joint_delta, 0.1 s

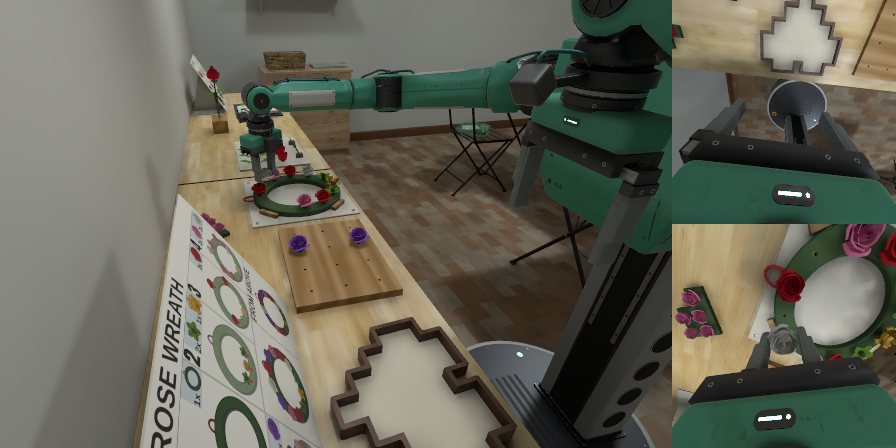R joints 74 52 -70 65 78 -92 62, 695 -498 113, 0 0 -100, -77 -64 0, 39. L joints 106 52 -80 128 -67 102 -100, 409 199 326, 0 0 -100, 0 -100 0, 110. Torso joints 577. Camera 715 477 520, -19 -84 -51, -98 22 1

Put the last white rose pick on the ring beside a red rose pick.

R472494496488494534494496 L499501499501499499500500 T501
